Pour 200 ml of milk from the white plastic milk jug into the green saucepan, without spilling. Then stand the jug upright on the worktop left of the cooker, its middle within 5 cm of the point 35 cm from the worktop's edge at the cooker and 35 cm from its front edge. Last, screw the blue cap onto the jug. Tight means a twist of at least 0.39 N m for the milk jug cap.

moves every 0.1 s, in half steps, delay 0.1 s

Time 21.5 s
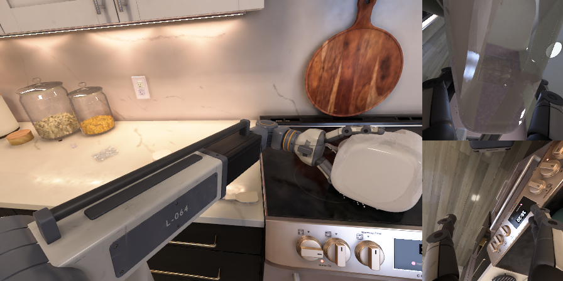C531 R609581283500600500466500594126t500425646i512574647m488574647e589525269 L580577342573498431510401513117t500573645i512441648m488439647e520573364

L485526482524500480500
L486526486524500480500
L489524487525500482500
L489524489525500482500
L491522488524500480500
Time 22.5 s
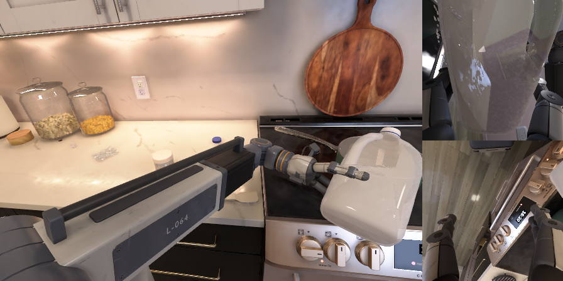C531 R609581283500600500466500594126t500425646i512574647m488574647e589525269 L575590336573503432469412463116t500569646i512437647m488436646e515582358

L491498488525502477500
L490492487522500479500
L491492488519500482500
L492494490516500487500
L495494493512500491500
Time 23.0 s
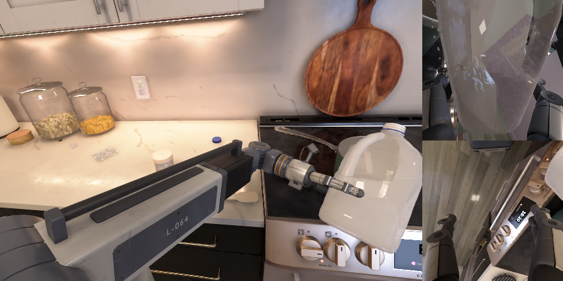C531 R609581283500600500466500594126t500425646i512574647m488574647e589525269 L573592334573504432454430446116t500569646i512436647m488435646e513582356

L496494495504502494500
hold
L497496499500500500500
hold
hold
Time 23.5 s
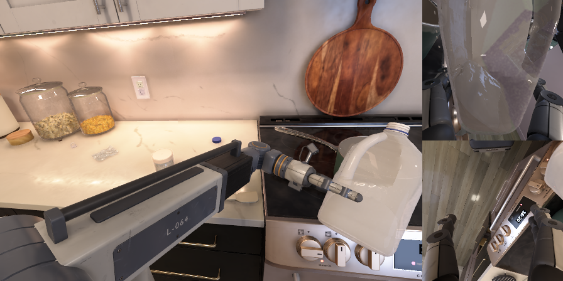C531 R609581283500600500466500594126t500425646i512574647m488574647e589525269 L573592333573505432451435442116t500569646i512436647m488435646e513582355

hold
hold
L499494498499500498500
hold
hold
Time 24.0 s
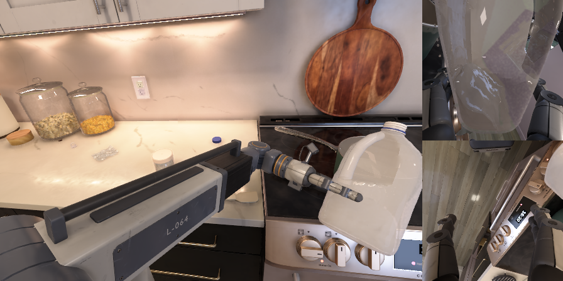C531 R609581283500600500466500594126t500425646i512574647m488574647e589525269 L573592333573505432451435442116t500568646i512436647m488435645e513582355

hold
hold
hold
hold
hold
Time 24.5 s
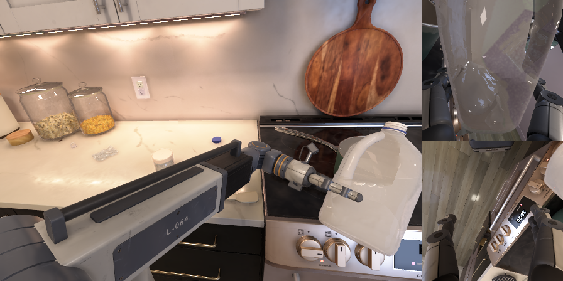C531 R609581283500600500466500594126t500425646i512574647m488574647e589525269 L573592333573505432451435442116t500568646i512436647m488435646e513582355

hold
hold
hold
hold
hold
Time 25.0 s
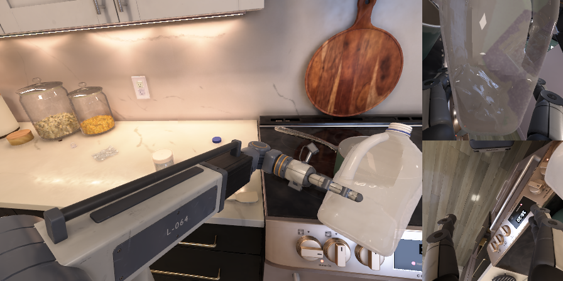C531 R609581283500600500466500594126t500425646i512574647m488574647e589525269 L573592333573505432451435442116t500568646i512436647m488435646e513582355

hold
hold
hold
hold
hold
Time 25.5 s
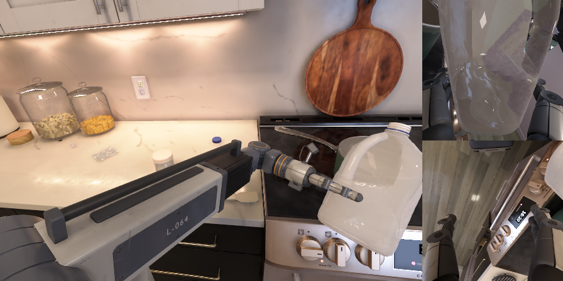C531 R609581283500600500466500594126t500425646i512574647m488574647e589525269 L573592333573505432451435442116t500568646i512436647m488435646e513582355

hold
hold
hold
hold
hold
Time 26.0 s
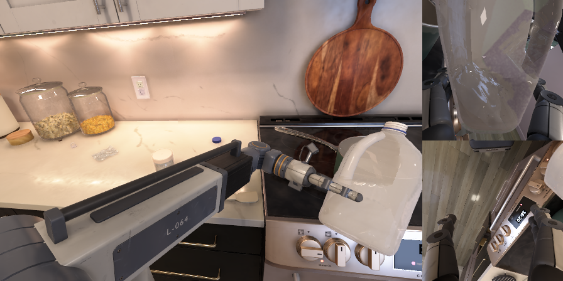C531 R609581283500600500466500594126t500425646i512574647m488574647e589525269 L573592333573505432451435442116t500568646i512436647m488435645e513582355

hold
hold
hold
hold
hold
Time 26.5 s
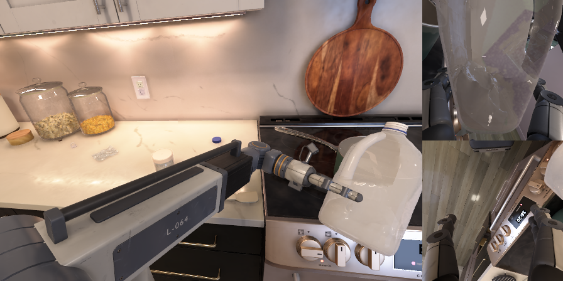C531 R609581283500600500466500594126t500425646i512574647m488574647e589525269 L573592333573505432451435442116t500568646i512436647m488435646e513582355

hold
hold
hold
hold
hold
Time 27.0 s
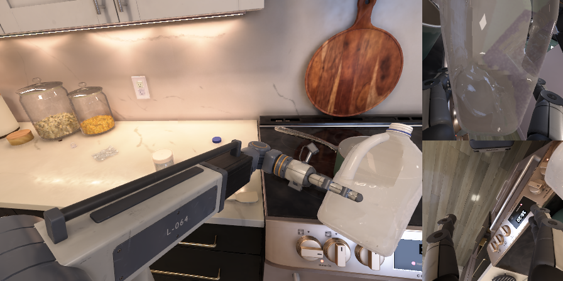C531 R609581283500600500466500594126t500425646i512574647m488574647e589525269 L573592333573505432451435442116t500568646i512436647m488435646e513582355

hold
hold
hold
hold
hold
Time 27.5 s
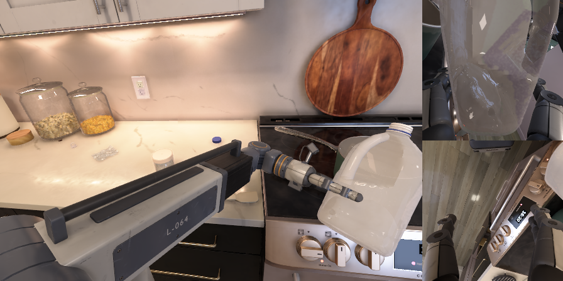C531 R609581283500600500466500594126t500425646i512574647m488574647e589525269 L573592333573505432451435442116t500568646i512436647m488435646e513582355

hold
hold
hold
hold
hold
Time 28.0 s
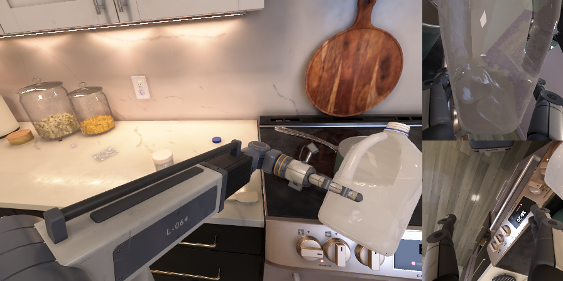C531 R609581283500600500466500594126t500425646i512574647m488574647e589525269 L573592333573505432451435442116t500568646i512436647m488435646e513582355

hold
hold
hold
hold
hold
